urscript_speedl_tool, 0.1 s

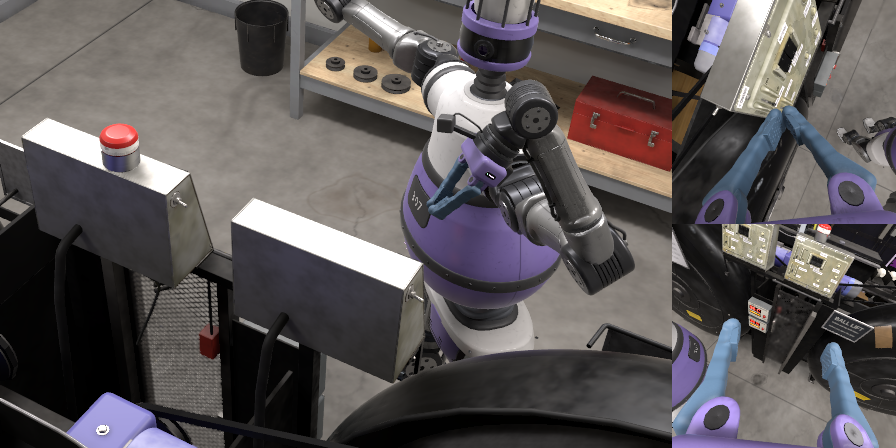R -55 1011 1964, -19 40 -90, -98 1 21, 100. L 201 1005 1212, -57 81 -14, -12 9 99, 0. Camera 2510, 3 65 76, 100 -4 0

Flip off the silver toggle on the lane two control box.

speedl(in_tool([0.000, 0.000, 0.000, 0.00, 0.00, 0.00]), a=5) # right
rq_move(0) # right
speedl(in_tool([-0.040, -0.217, 0.020, -0.02, 0.25, 0.60]), a=5) # left
rq_move(255) # left
